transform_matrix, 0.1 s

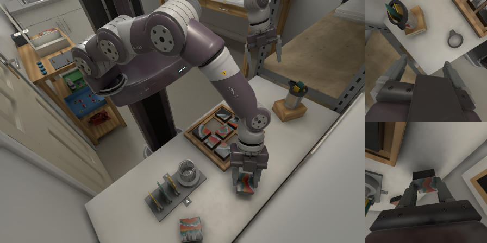R 576 -56 56, 27 -28 -92, 76 65 2, 48. L 344 340 176, 34 5 -94, -75 -58 -31, 94. Base. Camera 652 -283 611, -54 34 -77, 64 76 -12
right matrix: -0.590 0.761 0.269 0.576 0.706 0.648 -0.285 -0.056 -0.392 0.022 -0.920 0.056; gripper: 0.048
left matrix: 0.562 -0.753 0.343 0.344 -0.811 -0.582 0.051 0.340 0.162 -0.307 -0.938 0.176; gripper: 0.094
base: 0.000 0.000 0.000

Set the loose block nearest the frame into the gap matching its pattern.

right matrix: -0.758 0.537 0.371 0.564 0.523 0.840 -0.148 -0.043 -0.391 0.082 -0.917 0.072; gripper: 0.039
left matrix: 0.562 -0.752 0.344 0.344 -0.811 -0.582 0.052 0.340 0.161 -0.308 -0.937 0.176
